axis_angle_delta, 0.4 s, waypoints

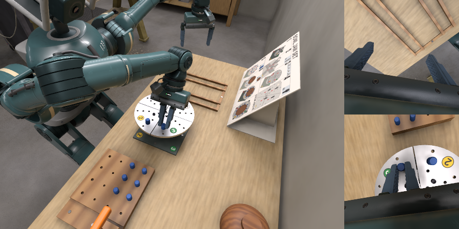R 429 -66 129, 0 -44 -90, -100 0 0, 14. L 380 349 203, 0 1 -100, -84 -54 -1, 106. Base. Camera 592 -429 617, -24 62 -75, 91 40 5

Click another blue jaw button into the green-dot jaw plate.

right position: 0.0 0.0 -1.6; rotation: 0.62 -0.55 -0.56 0.8; gripper: 0.0
left position: 0.0 -0.1 0.0
base: 0.0 0.0 0.0
